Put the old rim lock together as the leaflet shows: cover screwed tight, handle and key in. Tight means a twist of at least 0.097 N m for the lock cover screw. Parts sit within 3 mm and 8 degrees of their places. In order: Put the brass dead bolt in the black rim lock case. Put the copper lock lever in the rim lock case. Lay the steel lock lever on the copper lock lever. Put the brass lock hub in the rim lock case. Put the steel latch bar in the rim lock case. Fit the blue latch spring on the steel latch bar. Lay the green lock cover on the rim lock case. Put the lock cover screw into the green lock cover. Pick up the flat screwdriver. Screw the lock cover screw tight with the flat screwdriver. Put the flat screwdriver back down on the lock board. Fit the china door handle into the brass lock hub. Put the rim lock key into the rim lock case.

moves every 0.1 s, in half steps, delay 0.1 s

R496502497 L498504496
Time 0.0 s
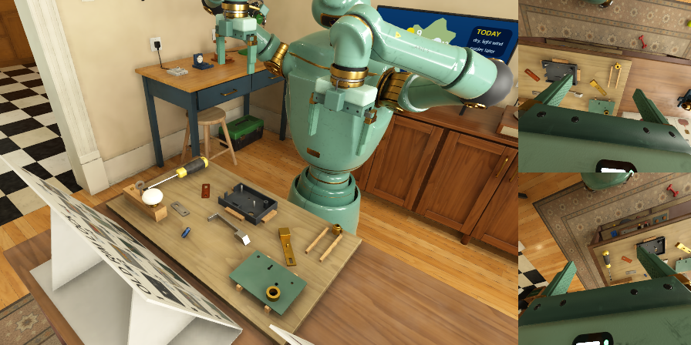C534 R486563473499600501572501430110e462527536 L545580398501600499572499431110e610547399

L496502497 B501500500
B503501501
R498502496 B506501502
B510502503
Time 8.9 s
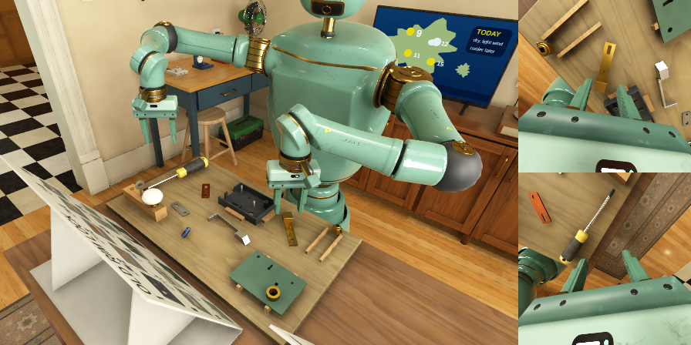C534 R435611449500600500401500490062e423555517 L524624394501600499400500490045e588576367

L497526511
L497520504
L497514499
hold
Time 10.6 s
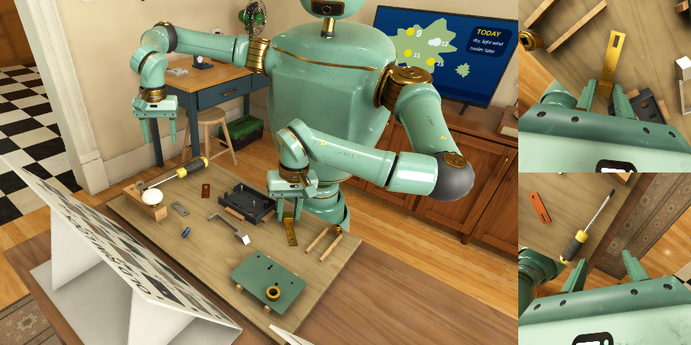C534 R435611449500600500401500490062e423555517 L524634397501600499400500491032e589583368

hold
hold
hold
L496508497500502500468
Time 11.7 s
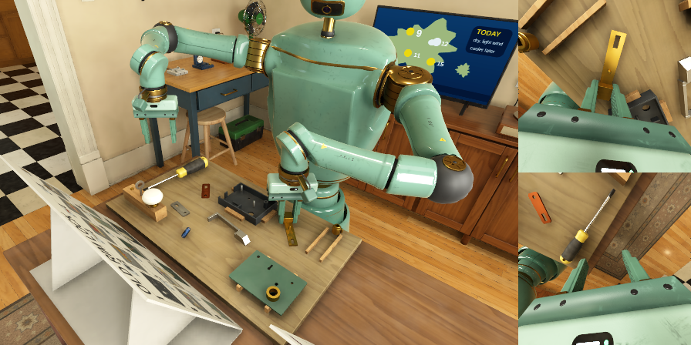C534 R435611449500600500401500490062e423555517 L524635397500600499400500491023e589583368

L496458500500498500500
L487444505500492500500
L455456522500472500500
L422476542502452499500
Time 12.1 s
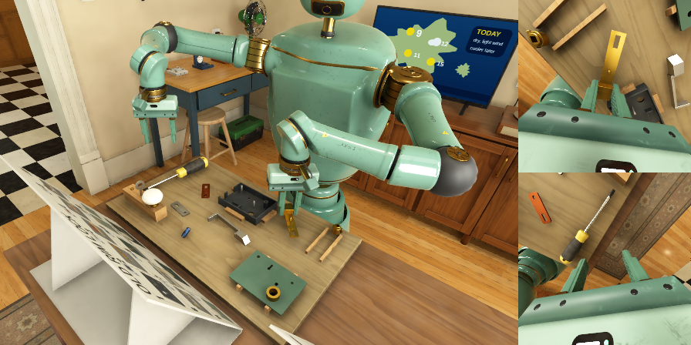C534 R435611449500600500401500490062e423555517 L523626397500600499401500489023e587577367

R495504496502500499500 L403490552500440500500e398460521
L401498553498438501500
R498502496 L408500552499442503500
L415502545501448502500
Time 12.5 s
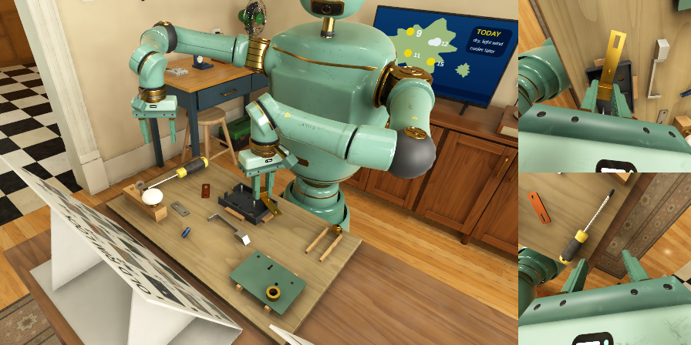C534 R434611449500600501401500490062e423554517 L503623410501600499416500445023e561570374

L430506535501458502500
L446512527499468503500
L467516515499480503500
L484518504
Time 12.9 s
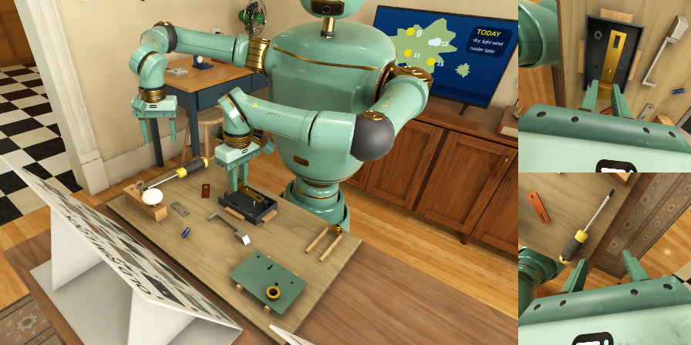C534 R434611449500600501401500490062e423554517 L490624417500600499436500423023e550568380

L493514499501498502500
L495510498
hold
hold
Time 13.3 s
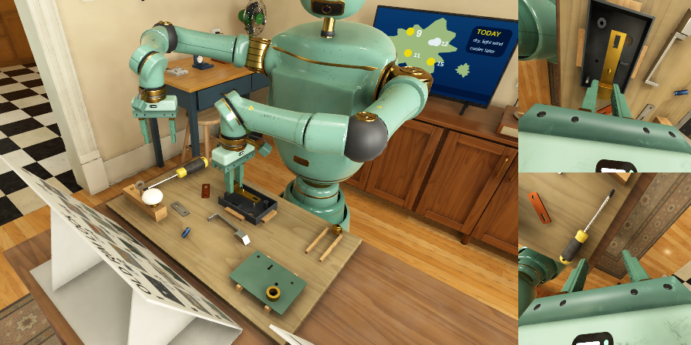C534 R434611449500600501401500490062e423554517 L489627418500600499437499422023e550570380

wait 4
L497504499
L499506503501500497500
L498506501
L497506499
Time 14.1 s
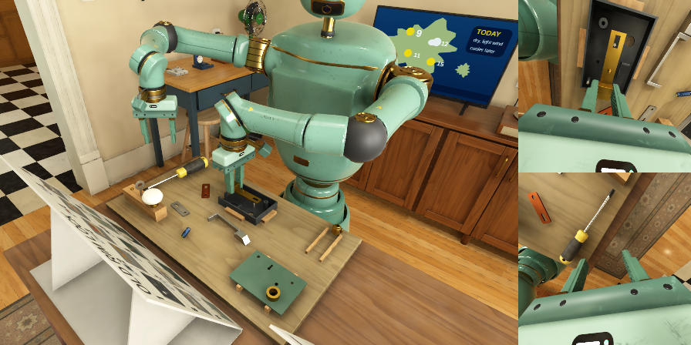C534 R434611449500600501401500490062e423554517 L489627418501600500437500422023e550570380

hold
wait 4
L496502500
hold
hold
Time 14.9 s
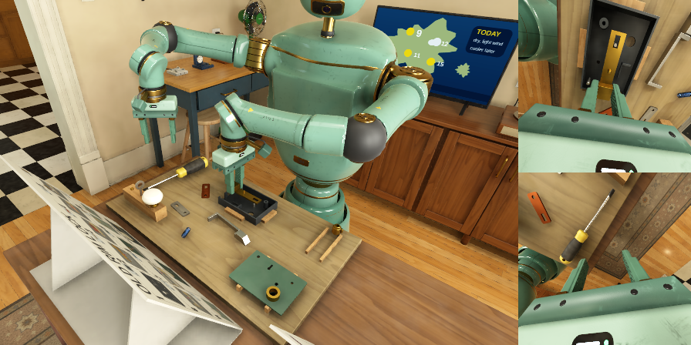C534 R434611449500600501401500490062e423554517 L489628419501600500437500422023e550570381

hold
L496504497
L496506497
L495508498498498501500
L495510498
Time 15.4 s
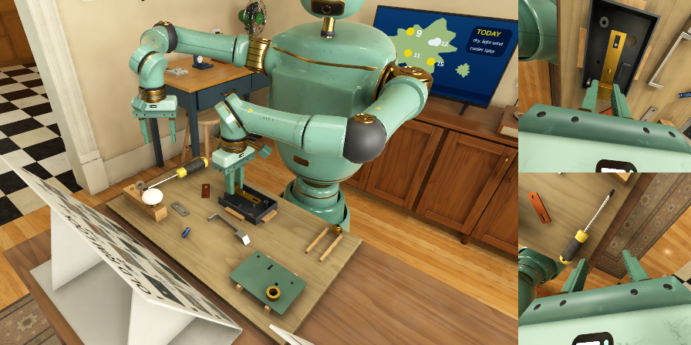C534 R434611449500600501401500490062e423554517 L489629419500600499438500422023e549571381

L496510497
L496508497
L496504497
hold
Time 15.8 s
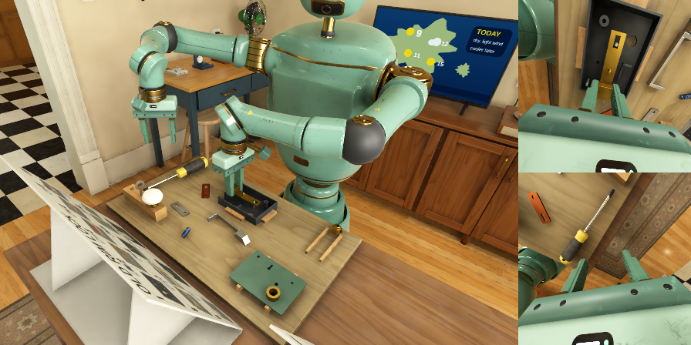C534 R434611449500600501401500490062e423554517 L489630418500600499438499422023e549571381

hold
L496510497
L496518497
L496522497
L496522497
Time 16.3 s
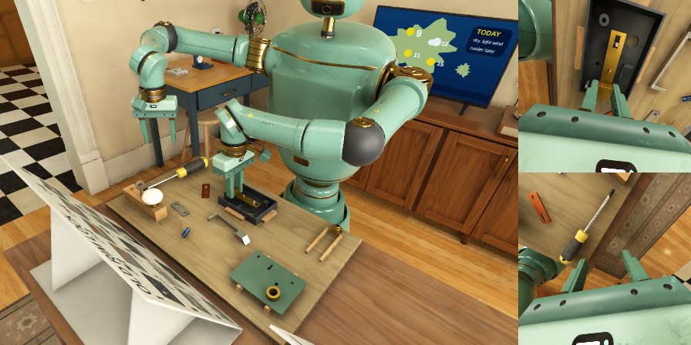C534 R434611449500600501401500490062e423554517 L489632418500600499438499422023e550573381

L496514497
hold
hold
L496504497500500500510
L496502497500500500503
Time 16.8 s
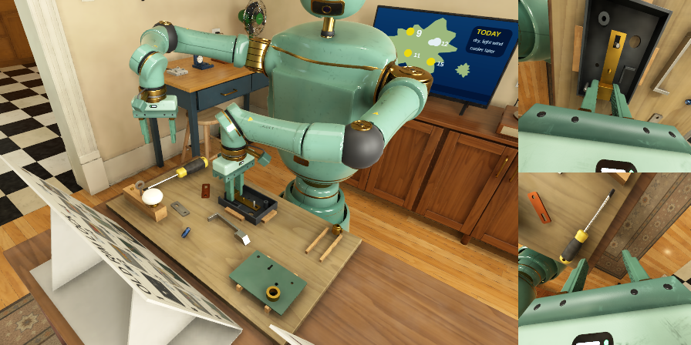C534 R434611449500600501401500490062e423554517 L489634418500600499438499422023e550574381

hold
hold
hold
R508506489500500500497 L496492500
R521510480 L496478500
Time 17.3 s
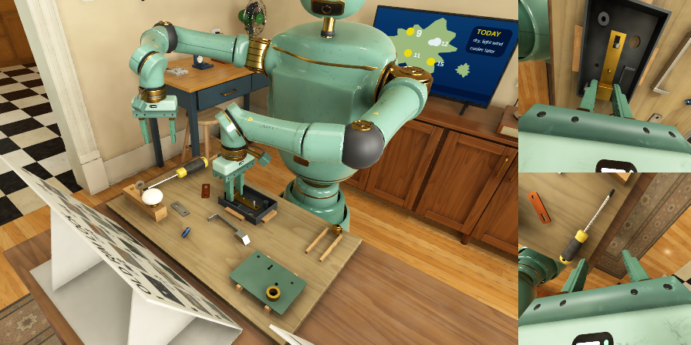C534 R435611449500600501401500490061e423555516 L489633418500600499438499422026e550574381

R537516467500500500497 L496462497
R551522455500500500493 L498446496e503450494
R563528444 L503432494500502500500
R571530437500500500496 L517428489500504500506
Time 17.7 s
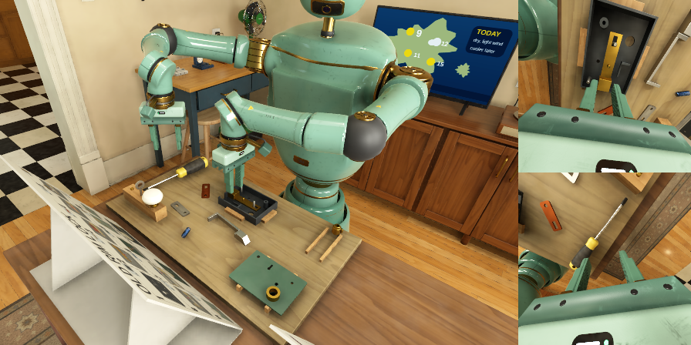C534 R442614443500600501401500490052e424556509 L489625418500600499438499422026e550569380

R574530435e516496437 L545446474502510499500
R575530437499500498497e519500438 L574472460502516499505
R568530441 L588490453502518499500
R557532449 L591496449502518499505
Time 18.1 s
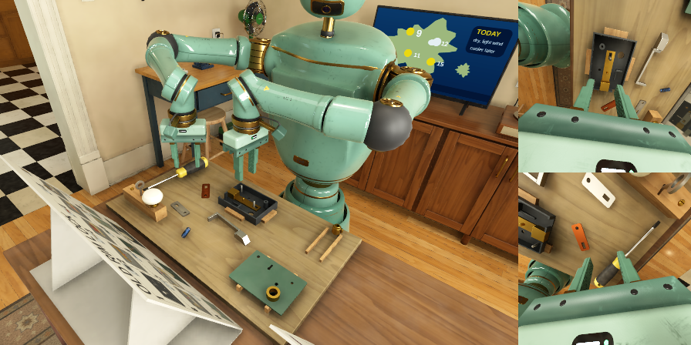C534 R460620429500600501401500490045e429559488 L502613412499600499431499427037e564561372

R539534463 L591498449501518497500
R522536477 L592498451501518497505
R508532489 L592498451501520497500
R501526493 L593500450502520499505
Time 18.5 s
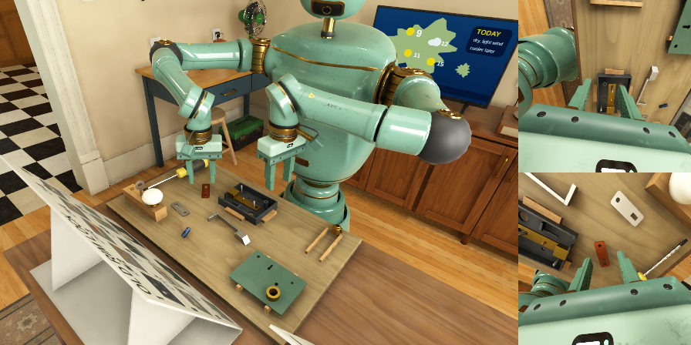C534 R468626422500600501401500490045e432563482 L519611403500600499423499436047e581562367

R499514494 L592500451502518499500e623500500
R500508496 L592500451501518497504e623500509
L583500456499518498500e613498516
L576500459499516498500
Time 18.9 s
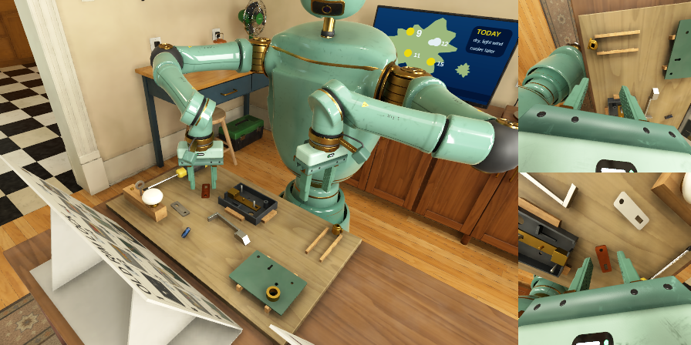C534 R468630422500600501401500490045e432565481 L542610391500600500414499449056e611565367

L561502465501512497500
L548502472502510499503
R498504496 L534502479502508499500
L524502485
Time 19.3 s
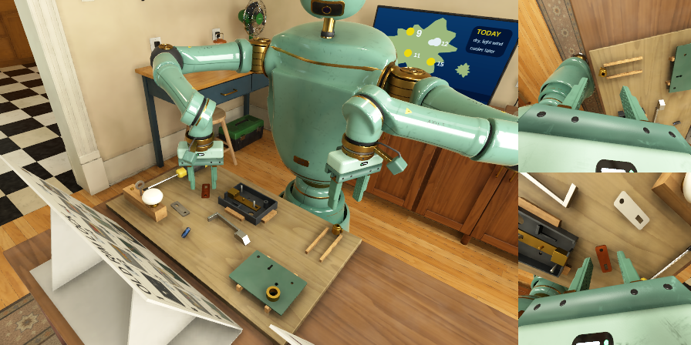C534 R468630422500600501401500490045e432565481 L555610385500600500410500457059e624565371

L512502489499502498500
L505502493
hold
L498504496
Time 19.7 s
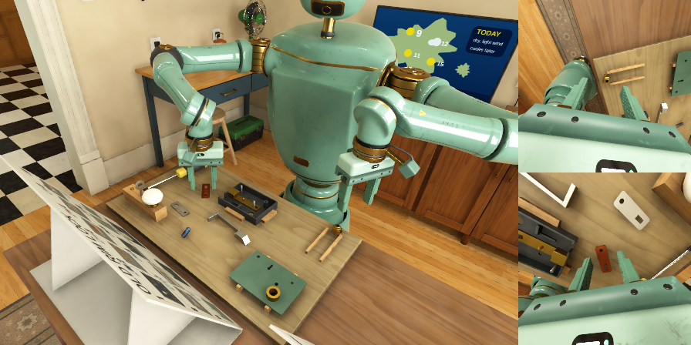C534 R468630422500600501401500490045e432565481 L558609383500600500409500458059e626565372

hold
hold
hold
hold
hold
L498502496
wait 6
R502514499502500499488
R504522500502498499485
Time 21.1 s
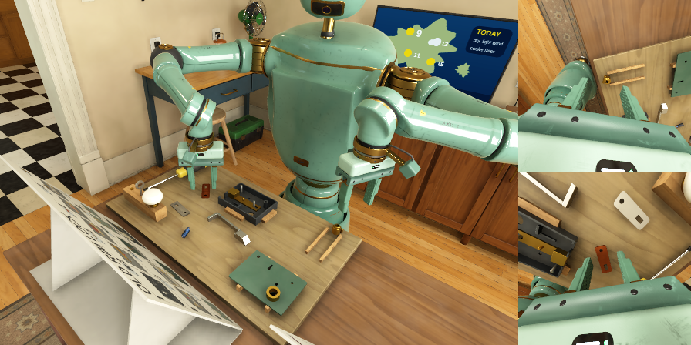C534 R468630422500600501401500490045e432565481 L558610383500600500409500458059e626565372

R502524499
R501522497
R501520497
R498518496
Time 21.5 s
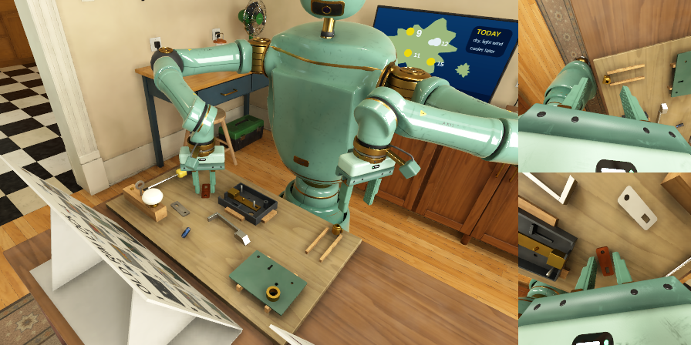C534 R469634422501600501401501489030e433568481 L558610383500600500409500458059e626565372

R498512496
R498508496
hold
R498508496502500499470
hold
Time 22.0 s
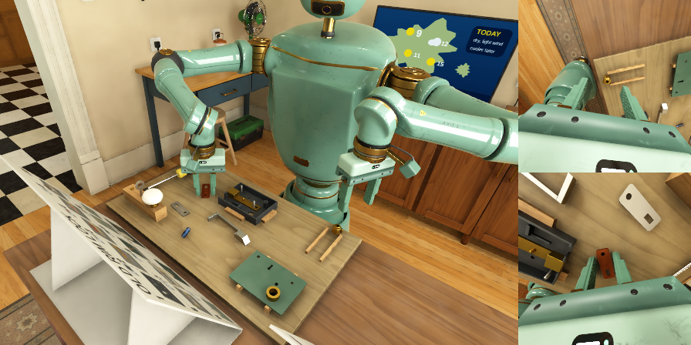C534 R469635423500600501401501489030e433568481 L558610383500600500409500458059e626565372

hold
R498508496500500500500
hold
hold
hold
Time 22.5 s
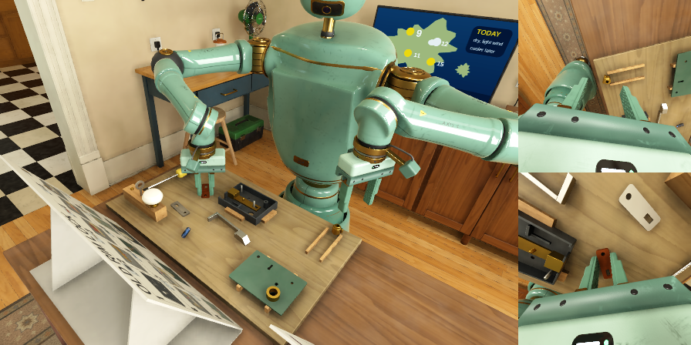C534 R469635423500600501401500489021e433568481 L558610383500600500409500458059e626565372

hold
R498498496
R498486496
R498464496
R504450495500496500500
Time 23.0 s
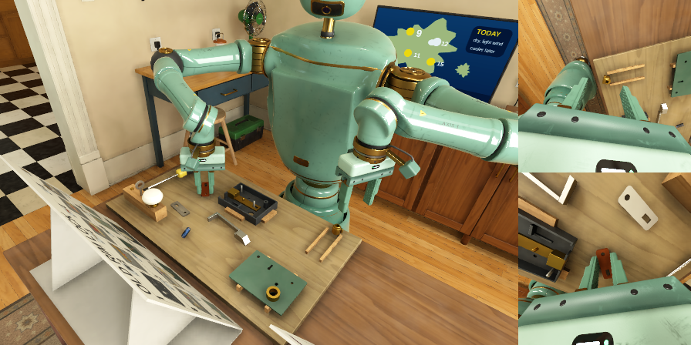C534 R469633422500600501401500489021e433567481 L558610383501600500409500458059e626565372

R533454485500476500500
R562470471502456499500
R580486464502442499500
R586496461500438500500
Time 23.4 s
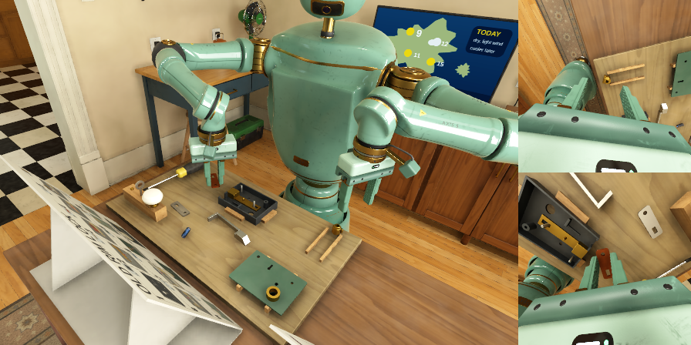C534 R481624418500600502408501461021e438560473 L558610383501600500409500458059e626565372

R583502464499440498500
R575504467499446498500
R558508473499458498500
R543514479499468498500
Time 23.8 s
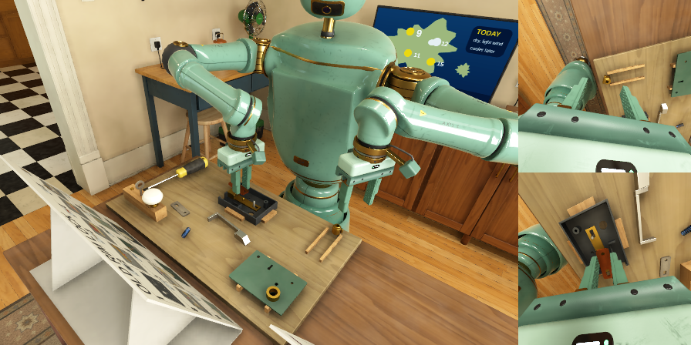C534 R497624411500600501431501428021e448559462 L558610383501600500409500458059e626565372

R524518485499482498500
R509518491499492498500
R502514495
R499510498500500500500
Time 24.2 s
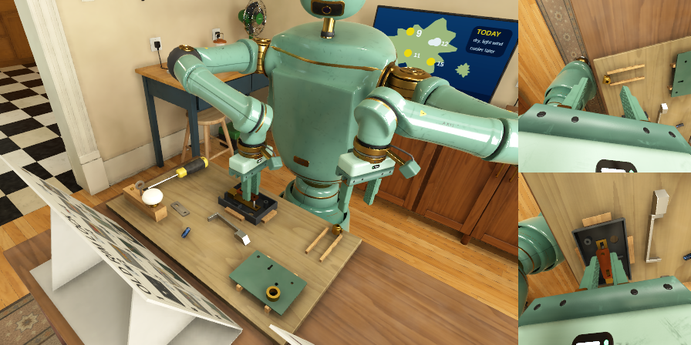C534 R500627410501600501438501422021e450561459 L558610383501600500409500458059e626565372

hold
hold
R500502496
hold
hold
R498502496
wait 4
R498506496
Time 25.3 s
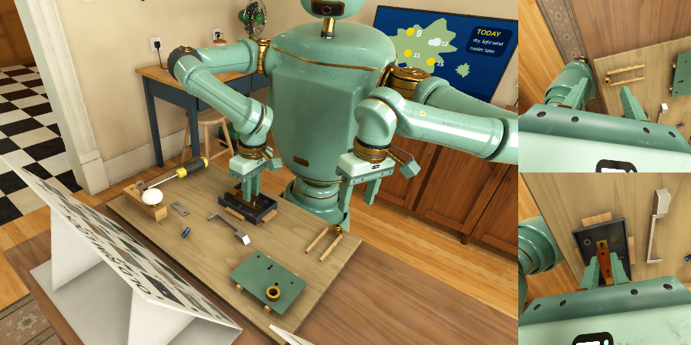C534 R500627410501600501438501422021e450561459 L558610383500600500409500458059e626565372

R499508498
R499508498
R498508496
R498510496
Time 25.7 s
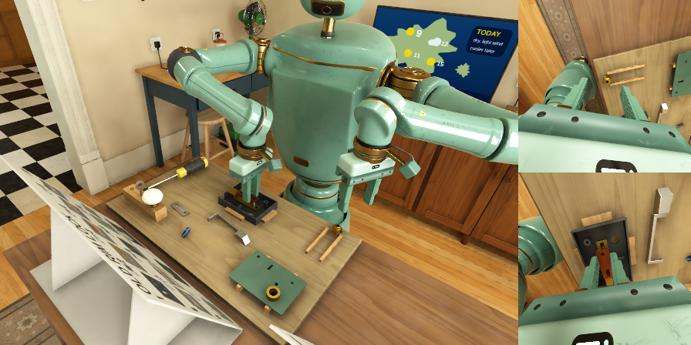C534 R500628410501600501437501422021e450561459 L558610383500600500409500458059e626565372

R500510496
R500510496
R500508496
R498506496
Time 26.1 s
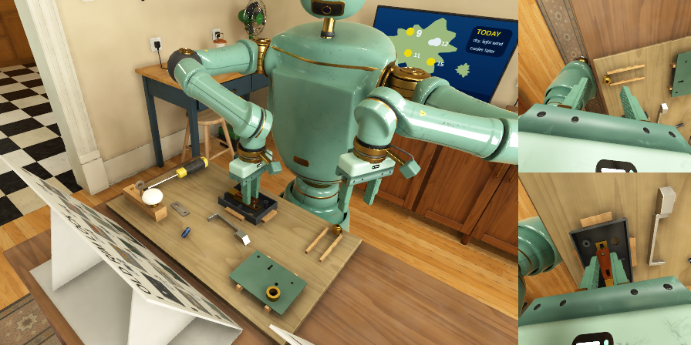C534 R500630410501600501437501422021e450562459 L558610383500600500409500458059e626565372

hold
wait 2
R500510496
R500516496
R498520496
